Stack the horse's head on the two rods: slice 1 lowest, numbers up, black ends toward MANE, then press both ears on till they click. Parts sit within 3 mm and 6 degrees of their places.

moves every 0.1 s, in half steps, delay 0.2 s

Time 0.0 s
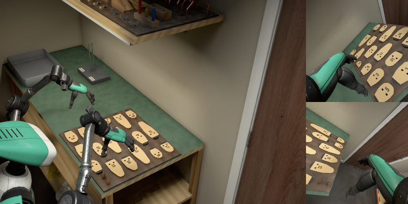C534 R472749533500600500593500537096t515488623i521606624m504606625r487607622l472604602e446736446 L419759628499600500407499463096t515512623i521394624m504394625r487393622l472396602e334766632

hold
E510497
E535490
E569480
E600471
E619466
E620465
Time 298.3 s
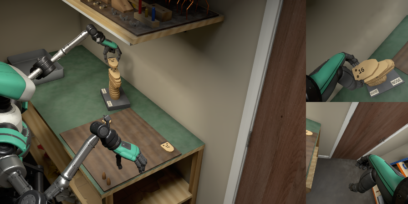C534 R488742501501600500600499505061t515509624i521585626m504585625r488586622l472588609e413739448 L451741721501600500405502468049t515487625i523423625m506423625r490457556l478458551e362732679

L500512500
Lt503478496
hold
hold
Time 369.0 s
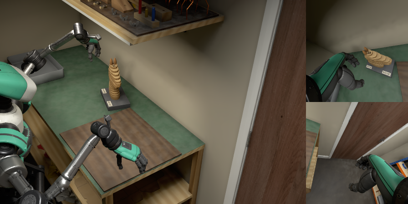C534 R489742501501600500600499504061t515509624i521585626m504585625r488586622l472588609e413739448 L427725696500600501464501407050t515486624i524421625m507421626r490459565l478461559e349725683

L500500500
hold
hold
hold
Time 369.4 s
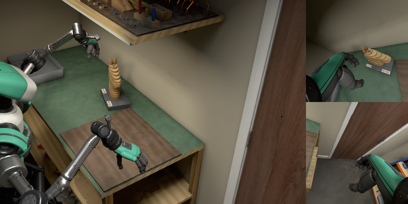C534 R489742501501600500600499504061t515509624i521585626m504585625r488586622l472588609e413739448 L426725695500600500464500407050t515486624i524421625m507421626r490459565l478461559e348725683

hold
hold
hold
hold
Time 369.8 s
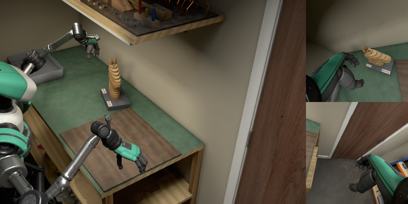C534 R489742501501600500600499504061t515509624i521585626m504585625r488586622l472588609e413739448 L426725695500600500464500407050t515486624i524421625m507421626r490459565l478461559e348725683

hold
hold
hold
hold
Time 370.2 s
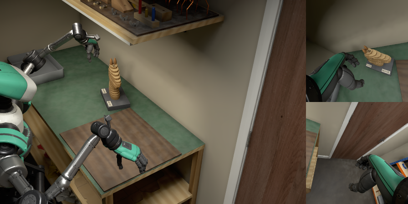C534 R489742501501600500600499504061t515509624i521585626m504585625r488586622l472588609e413739448 L426725695500600500464500407050t515486624i524421625m507421626r490459565l478461559e348725683

done
